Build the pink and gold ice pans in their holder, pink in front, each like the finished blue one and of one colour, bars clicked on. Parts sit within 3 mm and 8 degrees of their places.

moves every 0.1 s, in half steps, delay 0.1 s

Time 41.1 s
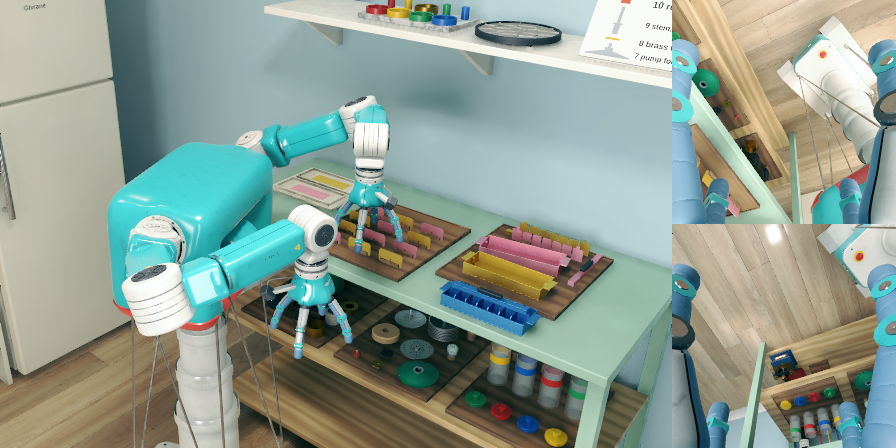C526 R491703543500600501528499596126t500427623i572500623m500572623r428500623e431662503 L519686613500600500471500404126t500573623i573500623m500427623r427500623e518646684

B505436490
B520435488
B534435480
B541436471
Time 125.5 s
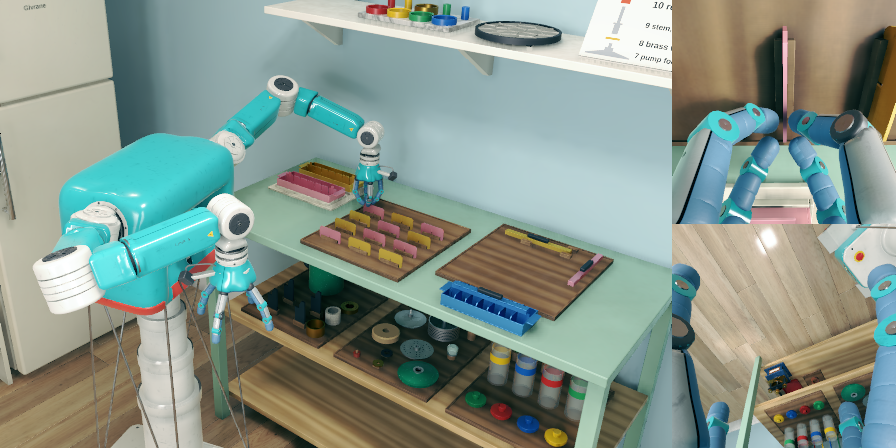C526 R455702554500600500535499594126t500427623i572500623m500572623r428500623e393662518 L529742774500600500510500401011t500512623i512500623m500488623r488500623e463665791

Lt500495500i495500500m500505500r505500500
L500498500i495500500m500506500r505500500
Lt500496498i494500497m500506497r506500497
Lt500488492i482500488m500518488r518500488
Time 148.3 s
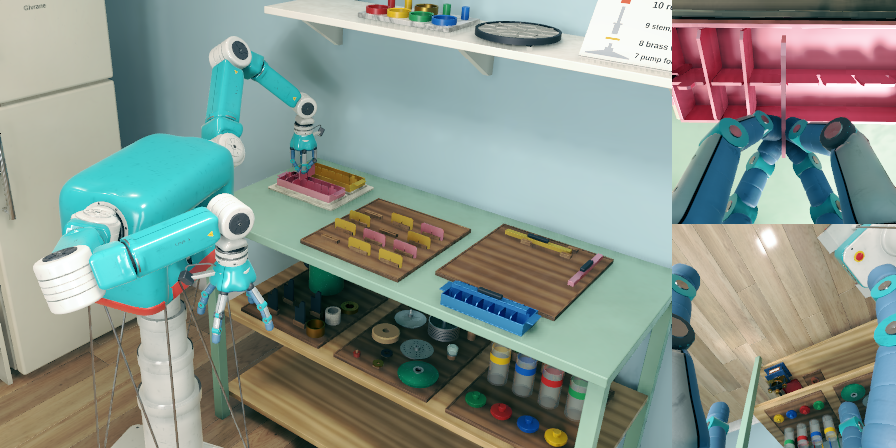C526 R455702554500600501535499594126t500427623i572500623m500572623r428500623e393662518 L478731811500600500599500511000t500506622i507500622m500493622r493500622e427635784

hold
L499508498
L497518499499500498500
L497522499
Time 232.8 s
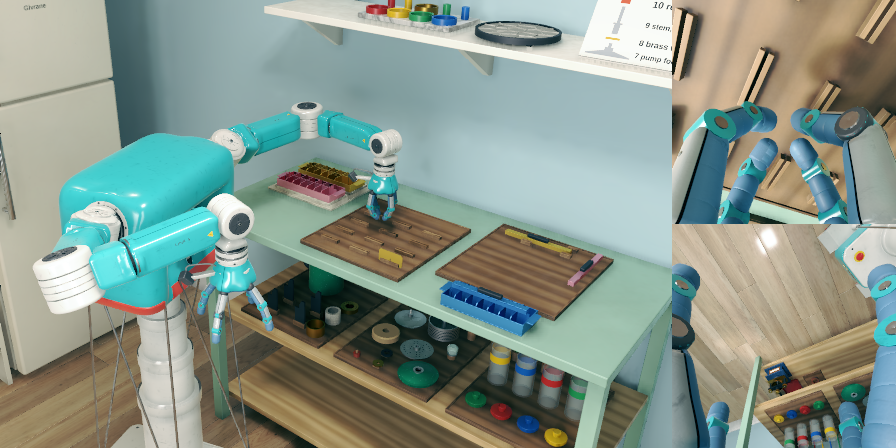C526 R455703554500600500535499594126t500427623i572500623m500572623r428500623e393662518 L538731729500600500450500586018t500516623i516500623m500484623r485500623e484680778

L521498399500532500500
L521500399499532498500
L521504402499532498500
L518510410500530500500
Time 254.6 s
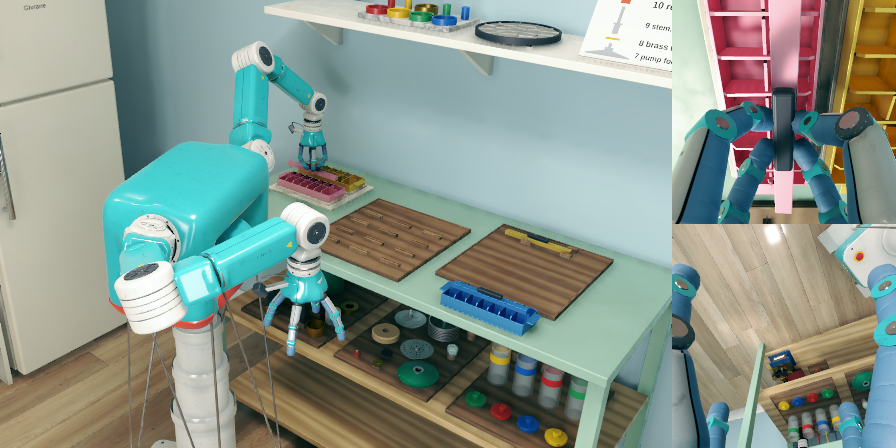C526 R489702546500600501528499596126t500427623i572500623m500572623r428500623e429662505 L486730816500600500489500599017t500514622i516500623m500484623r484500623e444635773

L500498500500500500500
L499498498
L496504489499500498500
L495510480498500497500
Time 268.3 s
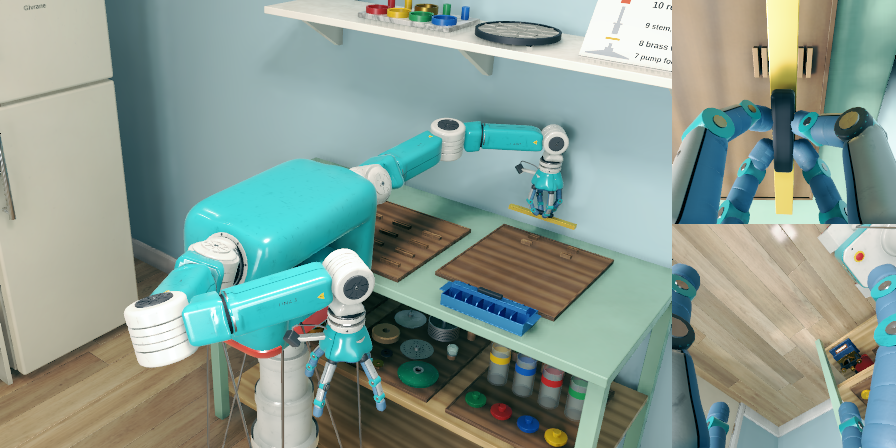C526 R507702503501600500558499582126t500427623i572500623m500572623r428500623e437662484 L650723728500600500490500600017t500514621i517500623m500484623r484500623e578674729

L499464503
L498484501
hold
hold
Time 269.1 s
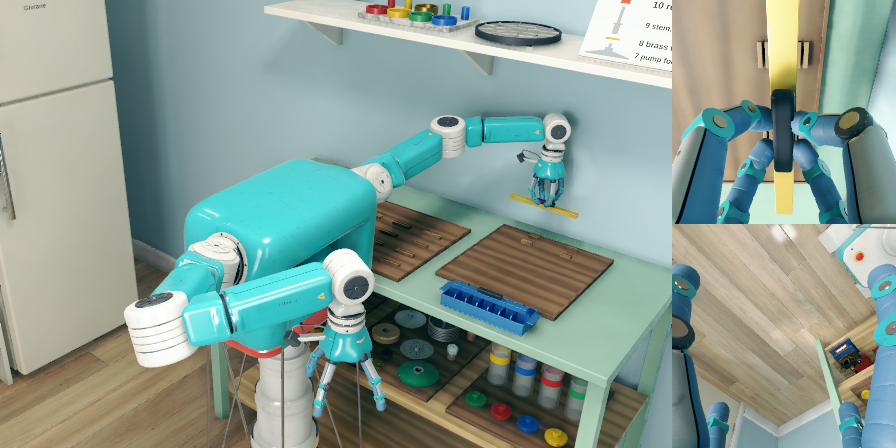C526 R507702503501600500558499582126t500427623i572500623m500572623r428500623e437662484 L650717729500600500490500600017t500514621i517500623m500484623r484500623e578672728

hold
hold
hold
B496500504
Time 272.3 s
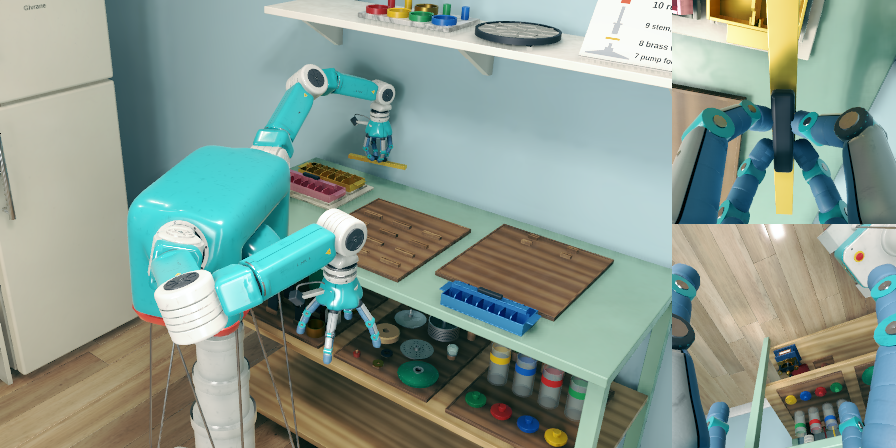C526 R505702541500600501526499596126t500427623i572500623m500572623r428500623e446662499 L533722820500600500472500596017t500514621i517500623m500484623r484500623e481649774

L408512560501514502500
L408512560501516502500
L407512558500516500500
L412516555500514500500
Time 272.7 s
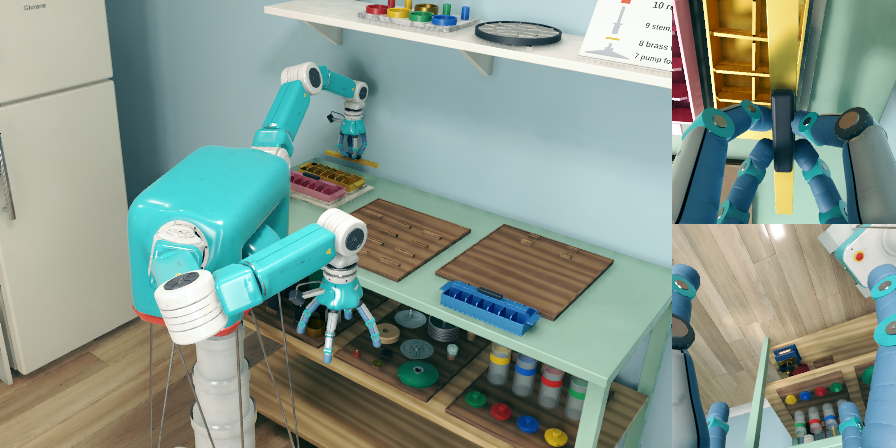C526 R505702541500600501526499596126t500427623i572500623m500572623r428500623e446662499 L516725831500600500482500598017t500514621i517500623m500484623r484500623e478648774

L434522542501510502500
L458524527501508502500
L479516512
hold
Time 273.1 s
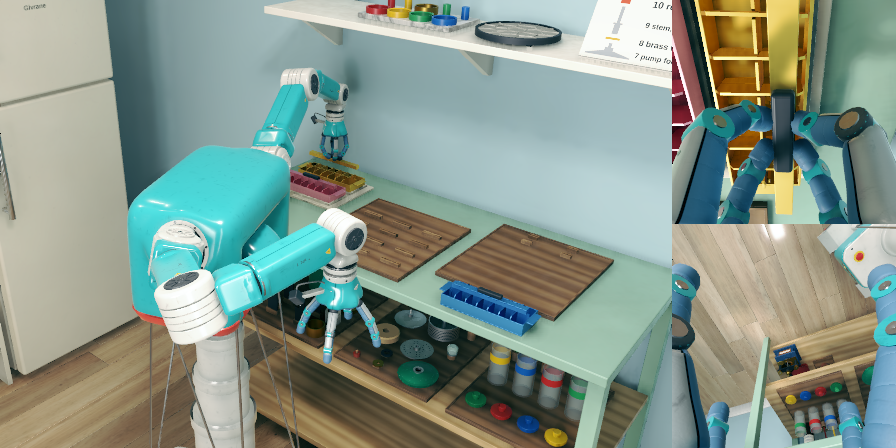C526 R505702541500600501526499596126t500427623i572500623m500572623r428500623e446662499 L503730840500600500489500599017t500514621i517500623m500484623r484500623e477652776

hold
hold
L496504481497500499500
L492512467
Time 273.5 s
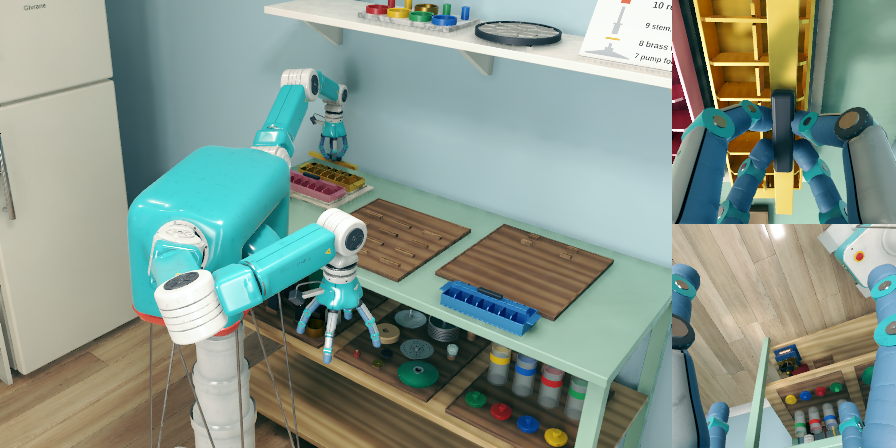C526 R505702541500600501526499596126t500427623i572500623m500572623r428500623e446662499 L503730839500600500489500599017t500514621i517500623m500484623r484500623e477652776

L493512472499500498500
L495510484
L499512494
L499512498
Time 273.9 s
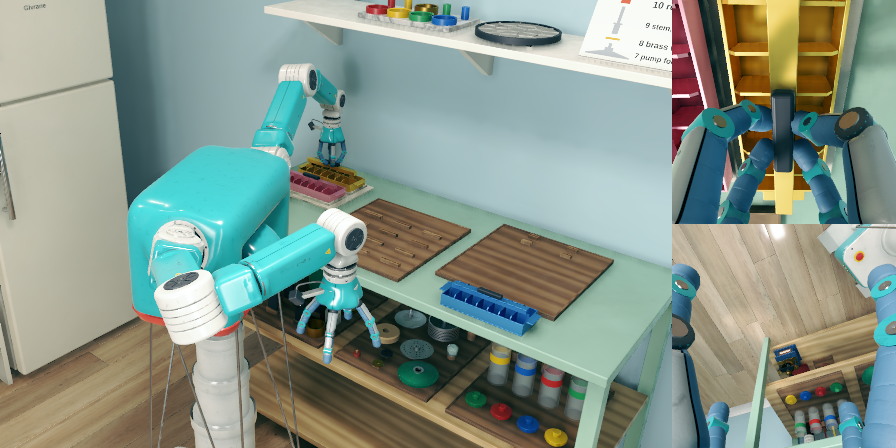C526 R505702541500600500526499596126t500427623i572500623m500572623r428500623e446662499 L502734834501600499489501599017t500514621i517500623m500484623r484500623e476648775

L500512500
L500510500
L500508500
L498506501
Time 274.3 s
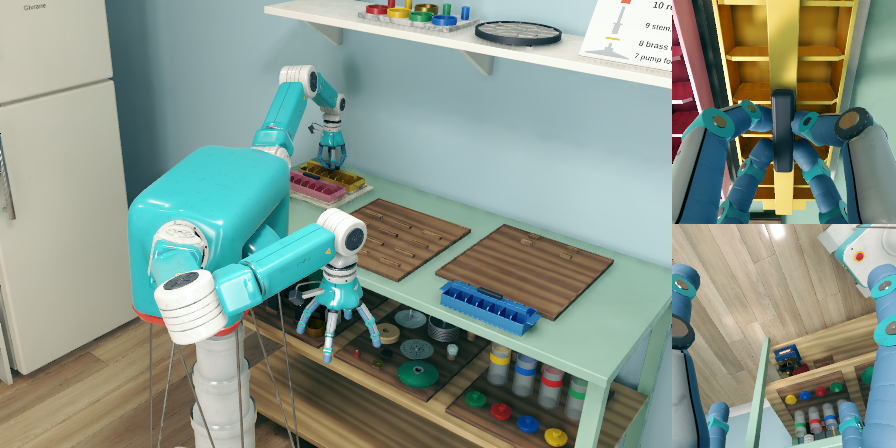C526 R505702541500600501526499596126t500427623i572500623m500572623r428500623e446662499 L502736834501600499489501599017t500514621i517500623m500484623r484500623e476649775

hold
hold
L498514501
L498520501
L500526500
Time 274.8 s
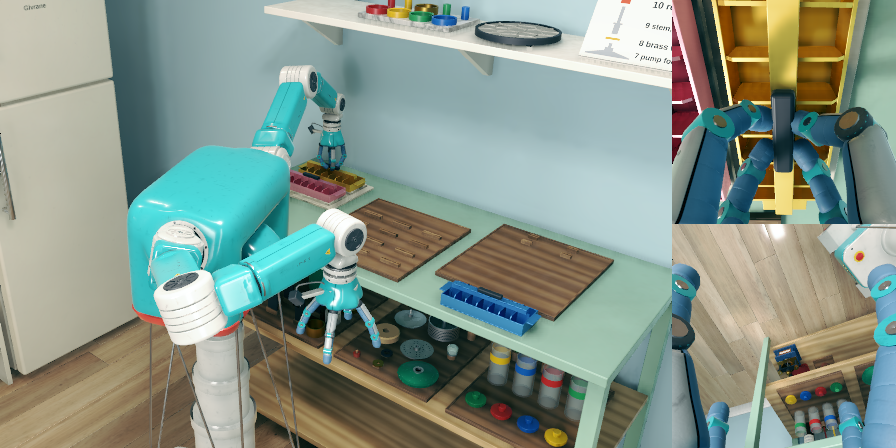C526 R505702540500600501526499596126t500427623i572500623m500572623r428500623e446662499 L502736834501600499489501599017t500514621i517500623m500484623r484500623e476650775

L500532500
L500534500
hold
hold
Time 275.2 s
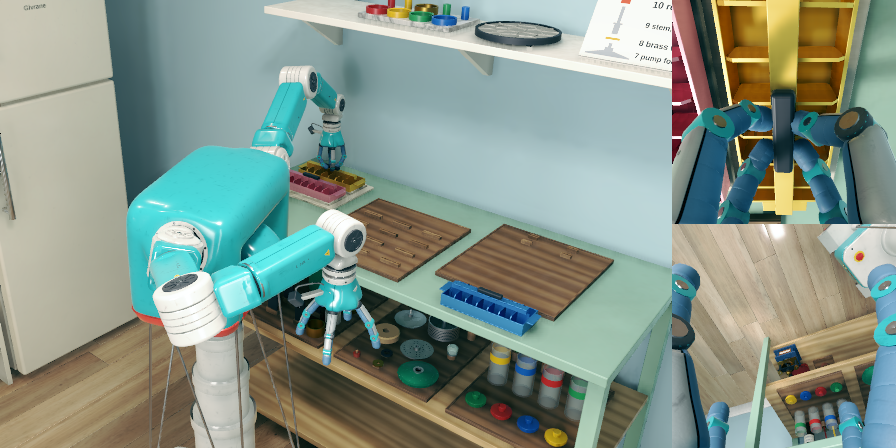C526 R504703540500600501526499596126t500427623i572500623m500572623r428500623e446662499 L502736834502600500489500599017t500514621i517500623m500484623r484500623e476650775

hold
L500520500
L500510500
L500500500
L500494500
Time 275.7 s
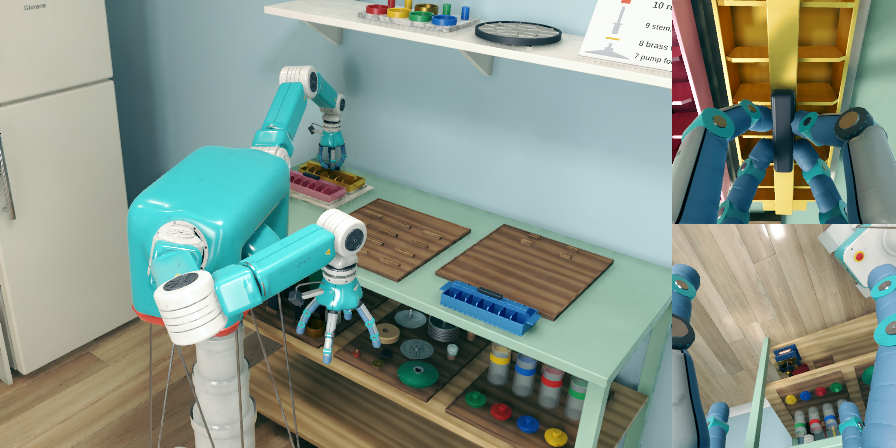C526 R505702541500600501526499596126t500427623i572500623m500572623r428500623e446662499 L502736834501600499489501599017t500514621i517500623m500484623r484500623e476650775

L500490500
L501486502
hold
hold
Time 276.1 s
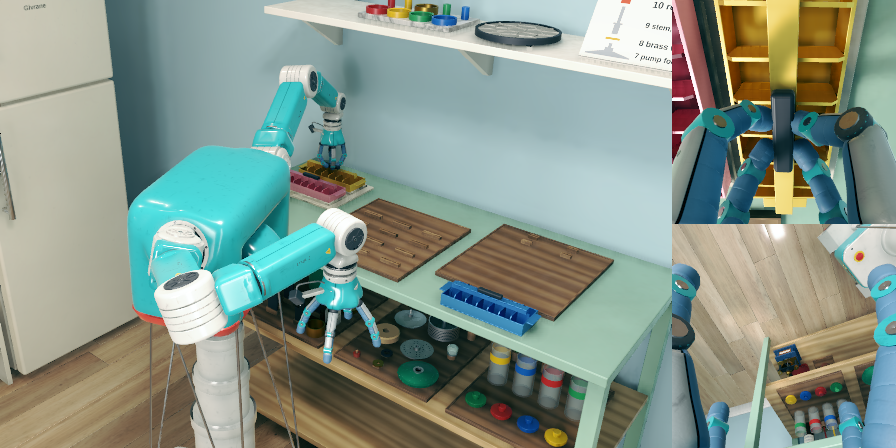C526 R505702541500600501526499596126t500427623i572500623m500572623r428500623e446662499 L502735834501600499489501599017t500514621i517500623m500484623r484500623e476649775

hold
L498500501t500476482i464500470m500538468r537500469
L501506502t500489493i479500486m500522485r521500486
L501506502t500506500i501500498m500499497r499500498
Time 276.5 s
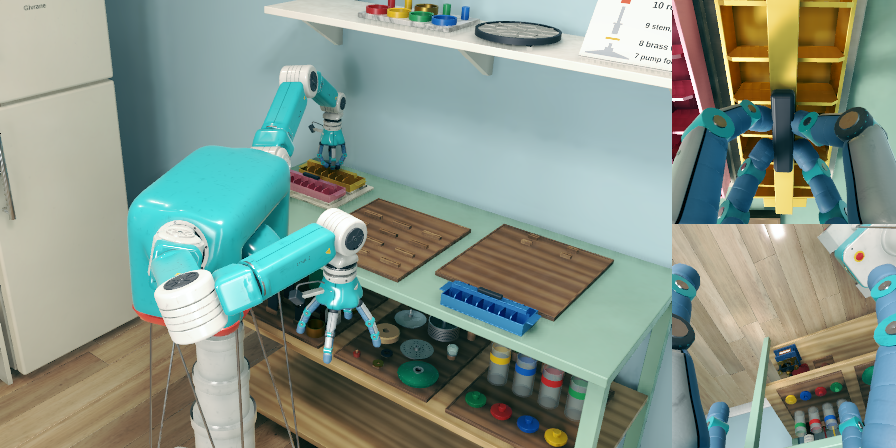C526 R505702541500600501526499596126t500427623i572500623m500572623r428500623e446662499 L502736834501600499489501599017t500514621i517500623m500484623r484500623e476650775

Lt500513502i510500501m500490500r490500501
Lt500513502i512500501m500488500r488500501
L499492498t500511501i511500501m500488501r488500501
L499482498t500503501i505500501m500495501r495500501
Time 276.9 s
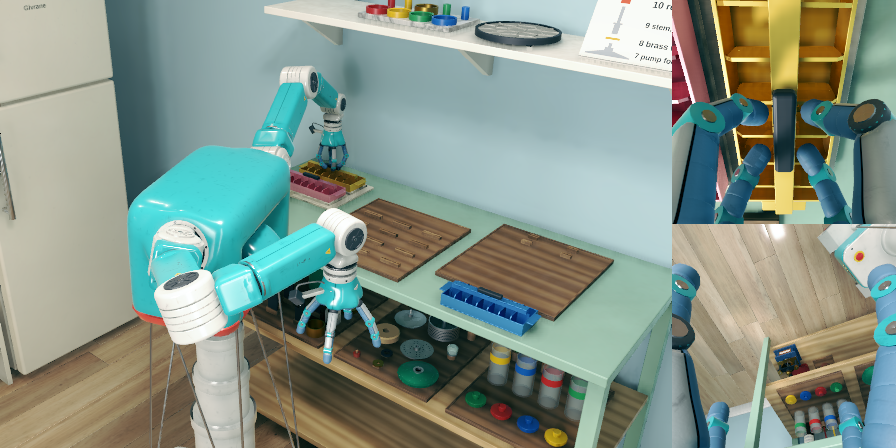C526 R505702541500600501526499596126t500427623i572500623m500572623r428500623e446662499 L502736834501600499489501599040t500527623i526500623m500474623r474500623e477650775

L497472499i501500500m500499500r499500500
L498462501t500498500i499500500m500501500
L500452500
L500436500m500501500r501500500
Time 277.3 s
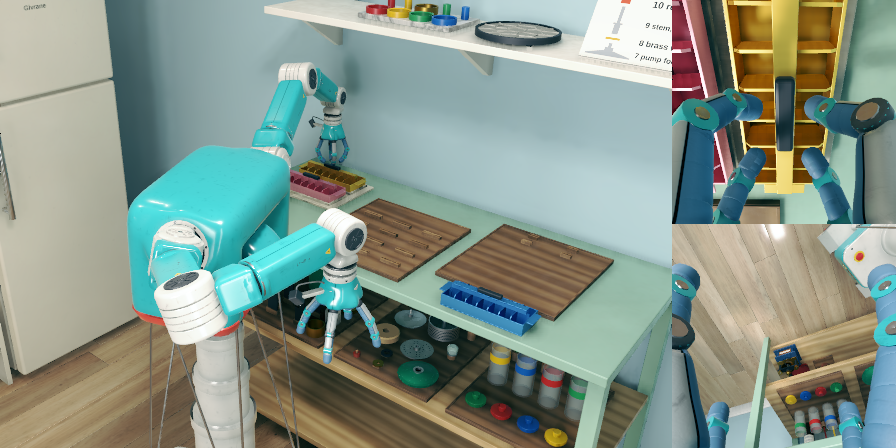C526 R505702541500600501526499596126t500427623i572500623m500572623r428500623e446662499 L502729834501600499489501599041t500527623i528500623m500472623r472500623e476647774

L498422501
L498416501
L500418500
L500434500
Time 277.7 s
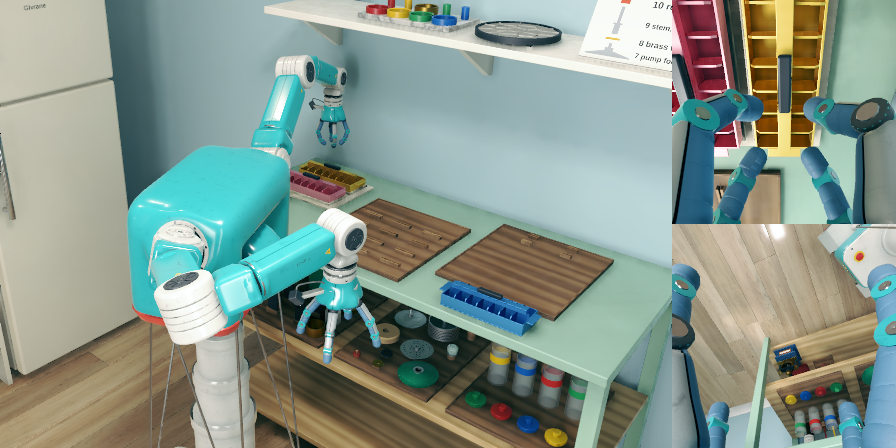C526 R505702541500600501526499596126t500427623i572500623m500572623r428500623e446662499 L502713834501600499489501599040t500527623i527500623m500473623r473500623e474642771

L500452500
L500474500
hold
hold
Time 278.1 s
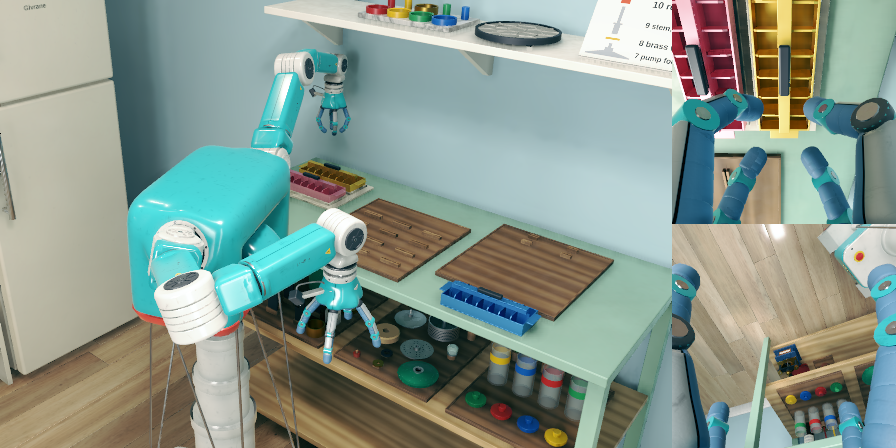C526 R505702541500600501526499596126t500427623i572500623m500572623r428500623e446662499 L502704834501600499489501599040t500527623i527500623m500473623r473500623e474639769

hold
hold
hold
hold
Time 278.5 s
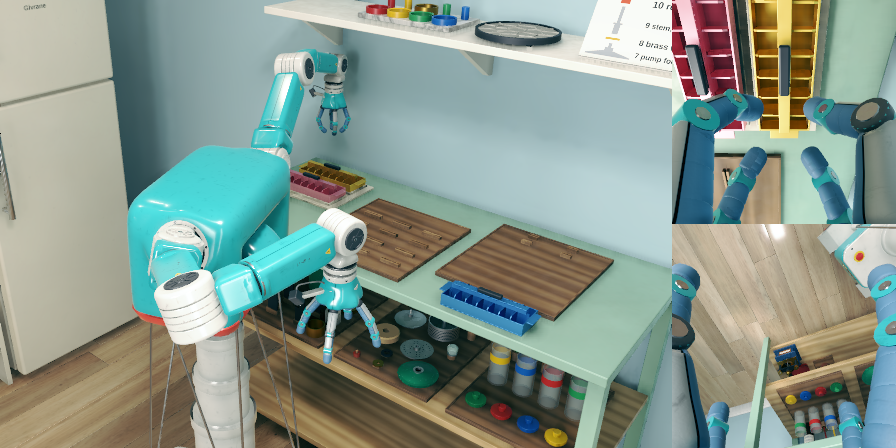C526 R505702541500600501526499596126t500427623i572500623m500572623r428500623e446662499 L502704834501600499489501599040t500527623i527500623m500473623r473500623e474639769

L498498501
hold
hold
hold
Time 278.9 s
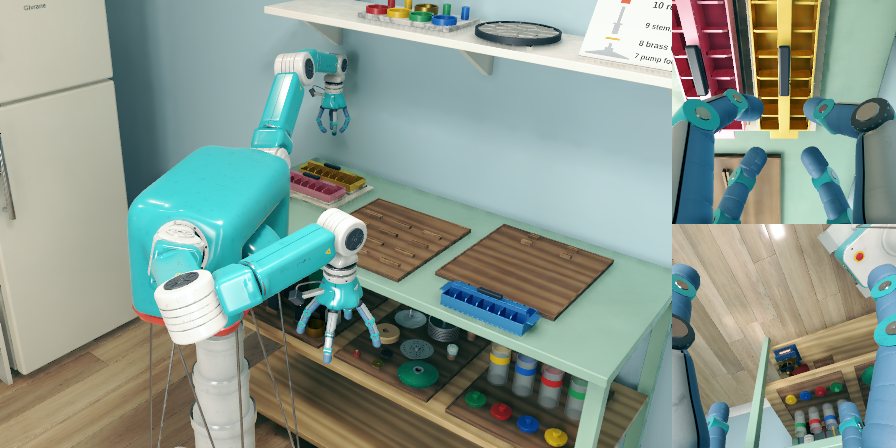C526 R505702541500600501526499596126t500427623i572500623m500572623r428500623e446662499 L502704834501600499489501599040t500527623i527500623m500473623r473500623e474639769

hold
hold
hold
hold
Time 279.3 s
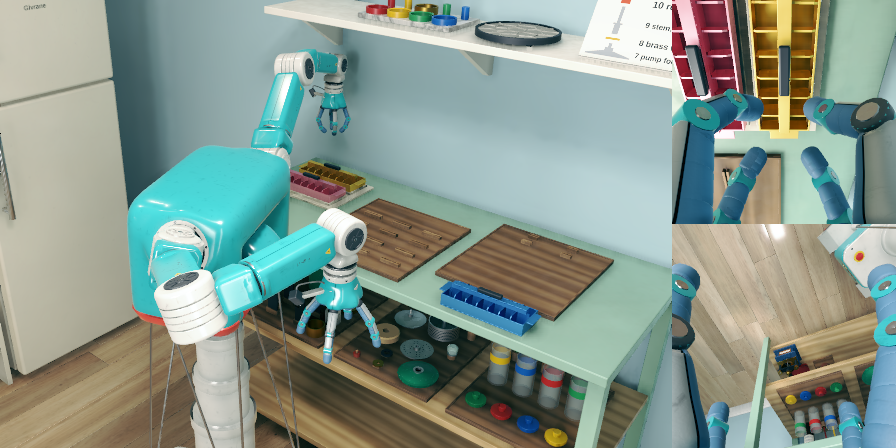C526 R505702541500600501526499596126t500427623i572500623m500572623r428500623e446662499 L502704834501600499489501599040t500527623i527500623m500473623r473500623e474639769

done
